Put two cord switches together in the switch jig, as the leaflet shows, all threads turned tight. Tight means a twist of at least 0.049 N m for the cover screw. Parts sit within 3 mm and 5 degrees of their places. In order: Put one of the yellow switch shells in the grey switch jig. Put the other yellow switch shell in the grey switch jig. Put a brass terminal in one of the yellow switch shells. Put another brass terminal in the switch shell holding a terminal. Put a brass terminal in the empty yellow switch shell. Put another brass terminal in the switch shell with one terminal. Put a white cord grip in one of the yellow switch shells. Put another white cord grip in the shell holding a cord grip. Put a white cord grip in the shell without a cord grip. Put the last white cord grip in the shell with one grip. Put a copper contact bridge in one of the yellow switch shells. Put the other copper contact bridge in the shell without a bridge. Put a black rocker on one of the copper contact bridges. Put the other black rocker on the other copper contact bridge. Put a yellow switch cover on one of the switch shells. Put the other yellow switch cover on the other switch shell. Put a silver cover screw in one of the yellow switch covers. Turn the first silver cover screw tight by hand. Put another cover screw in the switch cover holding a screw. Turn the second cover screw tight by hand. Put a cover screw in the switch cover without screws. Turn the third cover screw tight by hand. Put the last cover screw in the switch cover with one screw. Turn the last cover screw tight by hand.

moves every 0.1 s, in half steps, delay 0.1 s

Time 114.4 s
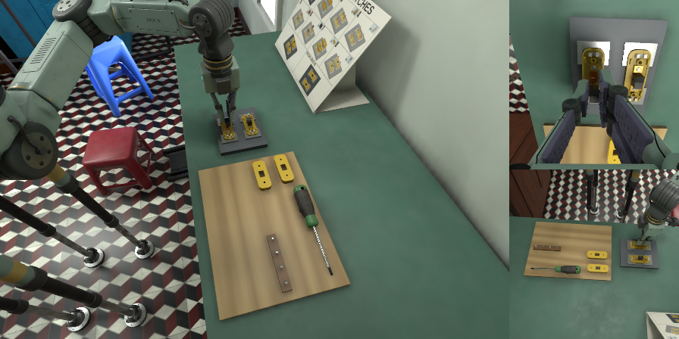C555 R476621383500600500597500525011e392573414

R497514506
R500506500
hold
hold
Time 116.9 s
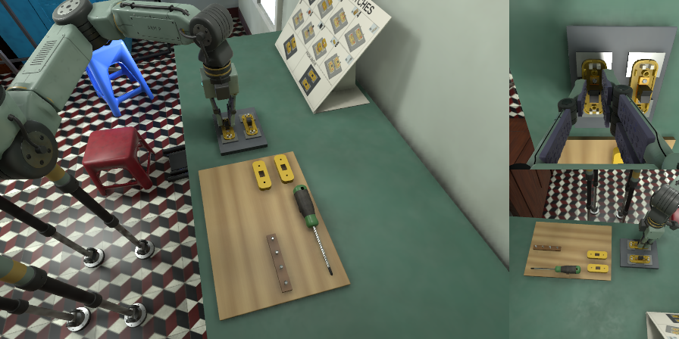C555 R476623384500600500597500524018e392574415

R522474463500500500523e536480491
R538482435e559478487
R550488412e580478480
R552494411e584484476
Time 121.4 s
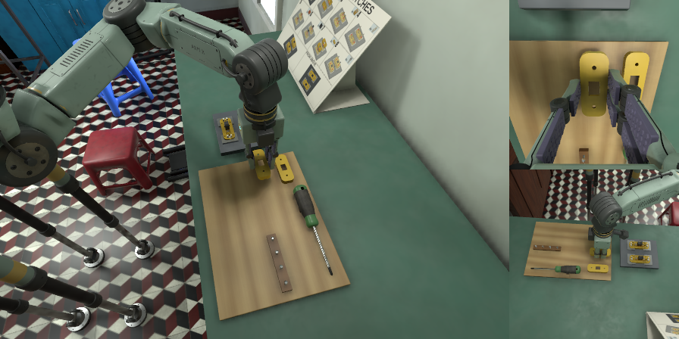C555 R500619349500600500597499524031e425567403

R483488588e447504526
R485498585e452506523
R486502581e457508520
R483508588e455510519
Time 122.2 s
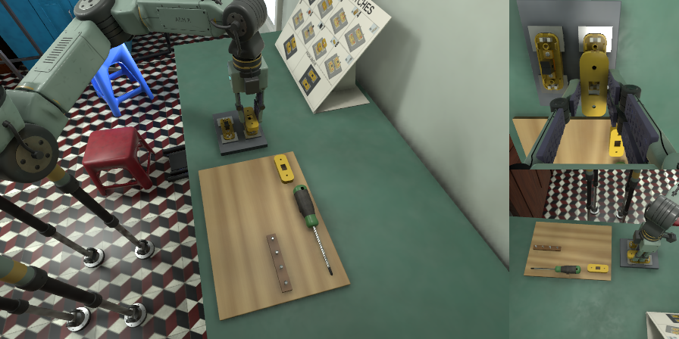C555 R493620384500600500597500524031e407571411

R499512508
hold
hold
hold
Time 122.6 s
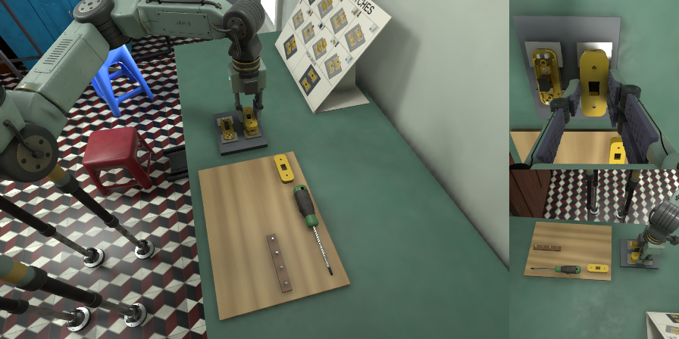C555 R493622386500600500597500524031e407572412

R500502498
R500506498
R500508500
R500506500502500500500
hold
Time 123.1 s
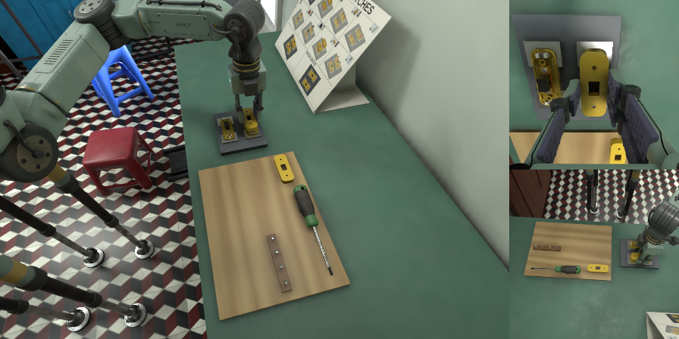C555 R493623385500600500597500524031e407573412

hold
hold
R500504500
R500506500
R500508500
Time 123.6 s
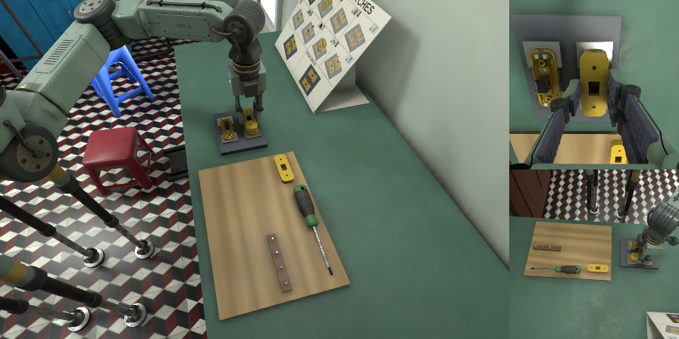C555 R493624385500600501597500524031e407573412

R500508500
R500508500
R500508500
hold
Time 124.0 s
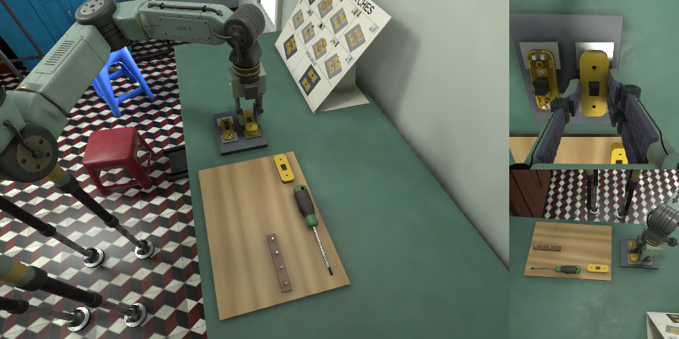C555 R493626385500600501597500524031e407574412

hold
hold
R500500500500500500510
R500500500500500500509
hold
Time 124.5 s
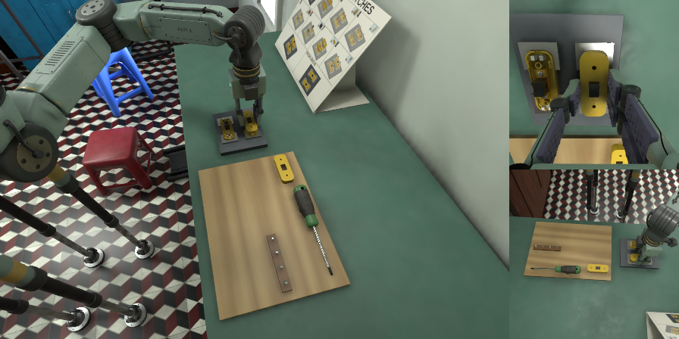C555 R493626385500600501597500524033e407574412

hold
hold
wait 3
R500490500
R501478496
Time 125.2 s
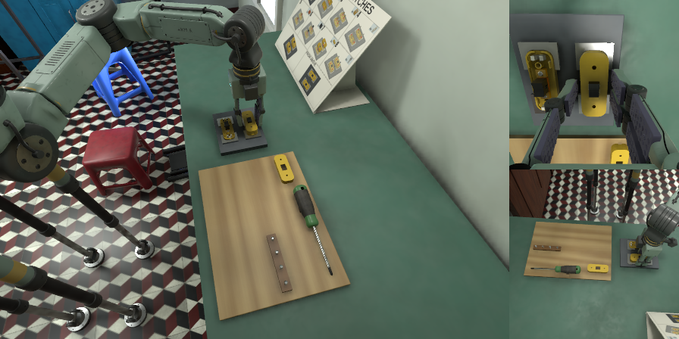C555 R493626385500600501597500524040e407574412

R508470485
R519474468e528482488
R535480443e547480481
R544488422e565484473
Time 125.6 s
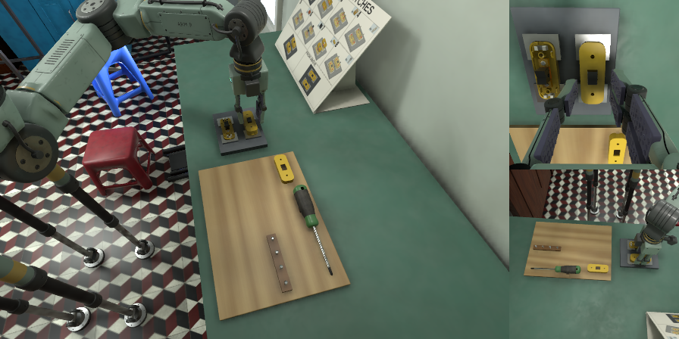C555 R495621381500600501597500524040e412571410

R547494418e565490471
R541498431498500500500e557492472
R540498433
R541502429
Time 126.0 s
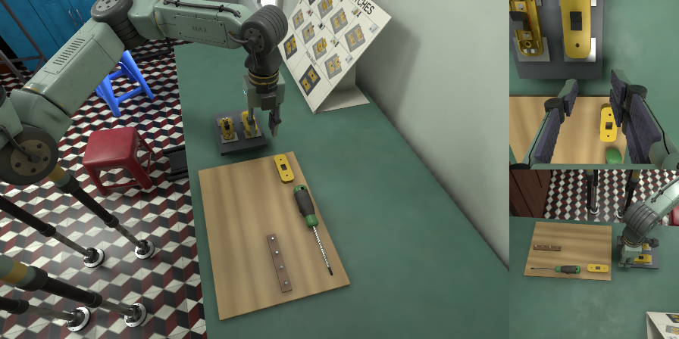C555 R504619366500600501597500525040e425569404

R545508420
R544514422e563502459
R538520437
R524524459
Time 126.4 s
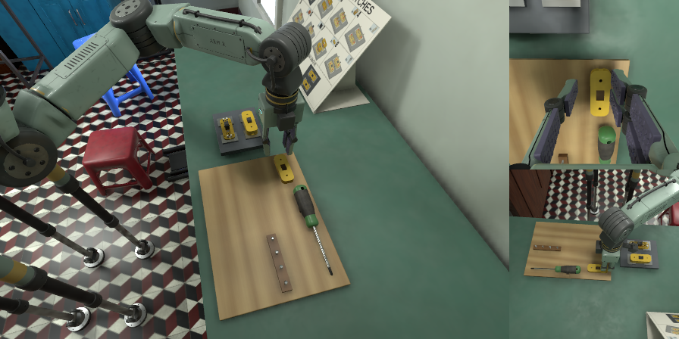C555 R513621350500600500597500524040e437570396

R511520483
R503512494
hold
hold
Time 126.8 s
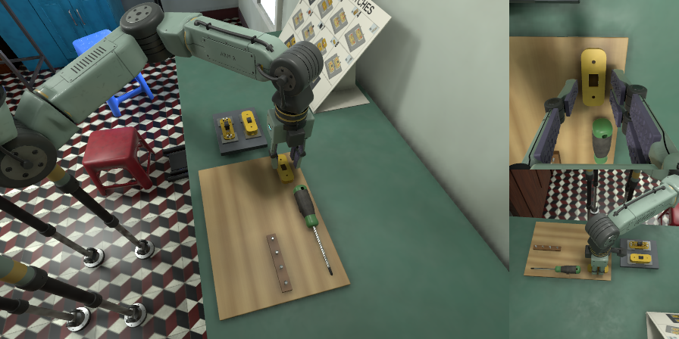C555 R515625347500600500597500524040e439571395

hold
R500510502
R500520502
R500524502
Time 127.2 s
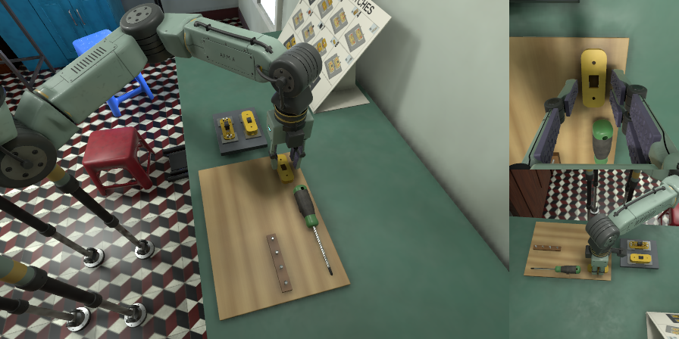C555 R515627347500600500597500524040e439572395

R500520500
R500514500
R500508500
R500504500
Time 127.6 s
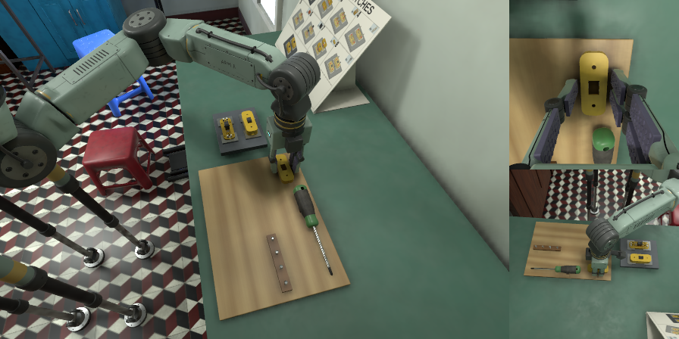C555 R515630347500600500597500524040e439574396

hold
R500500500500500500486
R500500500
hold
hold
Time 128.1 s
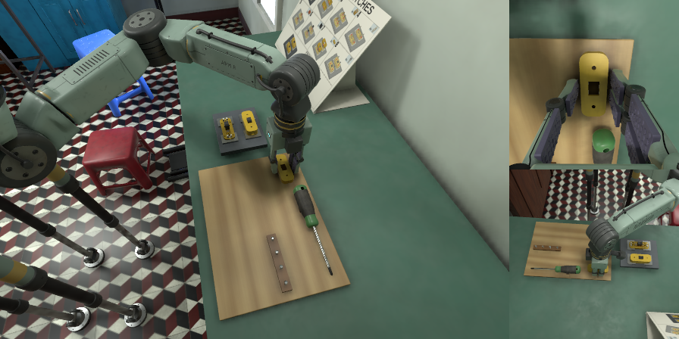C555 R515630347500600500597500524032e439574396

hold
hold
R500500500500500500493
R500500500500500500504
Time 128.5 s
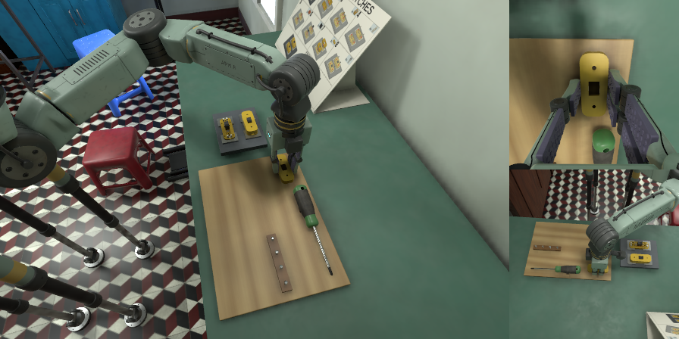C555 R515630347500600500597500524031e439574396

hold
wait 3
R500488500
R498476502e496484499
R491458507e490474502
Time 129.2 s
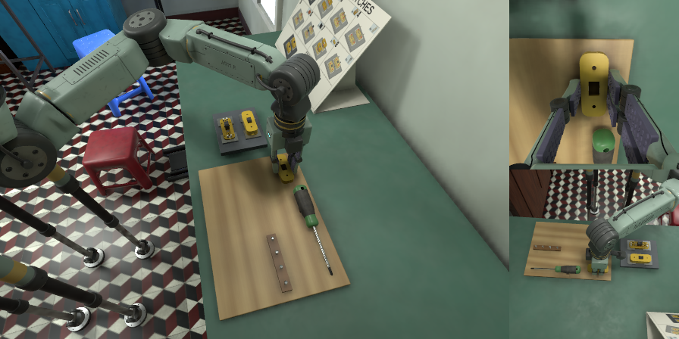C555 R515629347500600500597500524031e439573396

R479450519e476470511
R453452543e449476531
R427460568e420486549
R416474576e407492553
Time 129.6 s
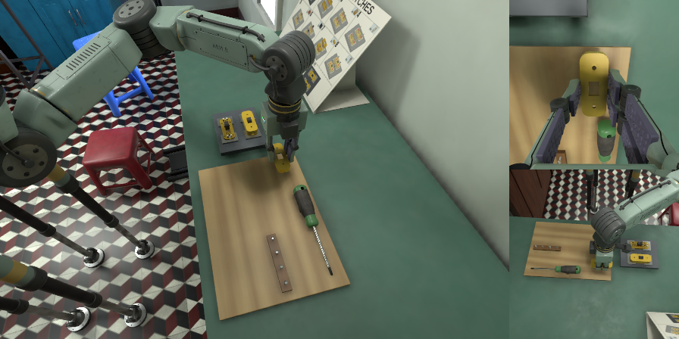C555 R509619353501600500597499524031e429568401

R422490571e410498545
R430498564e418500536
R432502562
R423506569
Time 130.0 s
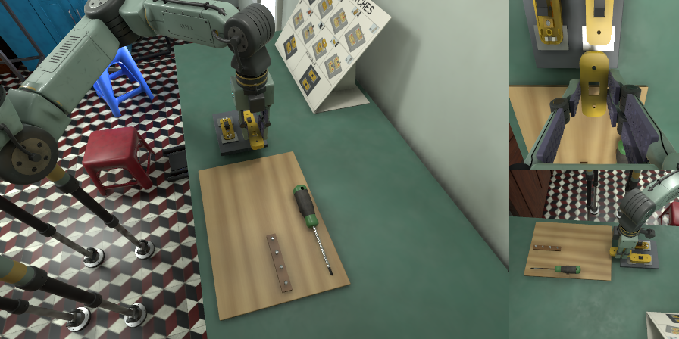C555 R493617367501600500597499524031e411568409

R418512575
R432520562e418518520
R458524540e448512510
R481522519
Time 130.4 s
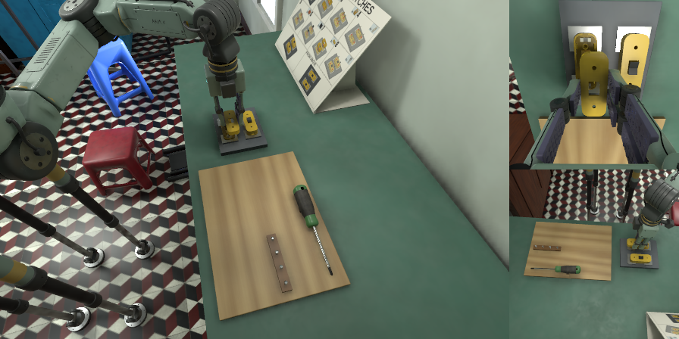C555 R478620380501600500597499525031e394572414

R493514507
hold
hold
hold
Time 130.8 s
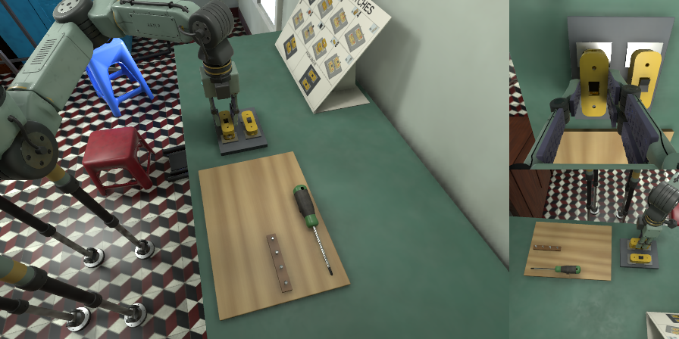C555 R477622382500600500597500524031e393573414

R500504500
R500506500498502500500
R500506500
R500504500
hold
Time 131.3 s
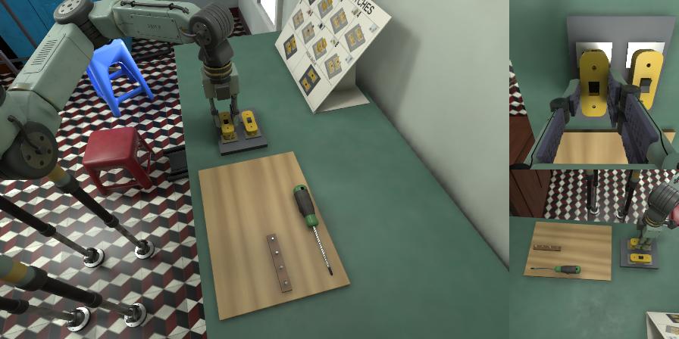C555 R477623382500600499597500524031e393574415

hold
hold
R500504500
R500508500
R500510500
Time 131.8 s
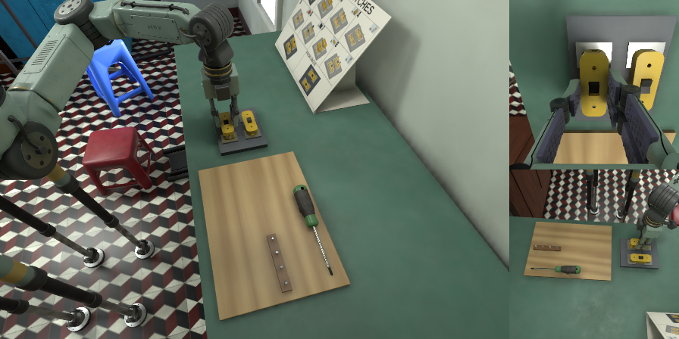C555 R477624382500600499597500524031e393575415

R500508500
R500508500
R500508500
hold
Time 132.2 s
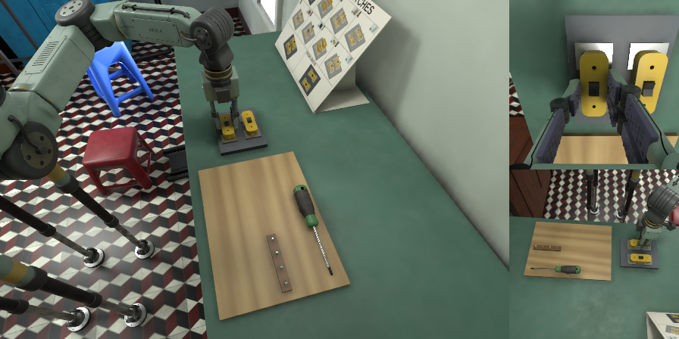C555 R477626382500600499597500524031e393576415

hold
hold
R500502500500500500510
R500502500500500500509
